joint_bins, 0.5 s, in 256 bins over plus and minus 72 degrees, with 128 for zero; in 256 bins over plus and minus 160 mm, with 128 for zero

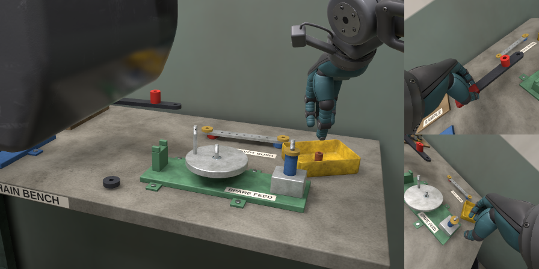R joints 18 66 -34 130 43 -63 36, 454 -240 141, 0 0 -100, 95 30 0, 37, tips 15 21 125, 21 73 125, 4 74 125, -12 73 121. L joints 66 62 -86 116 42 -51 62, 526 200 120, 0 -12 -99, -99 15 -2, 20, tips 17 -28 125, 20 -64 126, 4 -62 125, -12 -59 121. Torso joints 462. Base. Camera -218 -278 383, 87 31 -38, 34 -94 1

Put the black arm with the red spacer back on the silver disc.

128 128 128 128 128 128 128 100 128 128 128 128 128 128 128 128 128 128 128 128 128 113 129 142 119 107 141 14 128 128 128 128 128 128 128 128 128 128 128 128 128 128 128 128
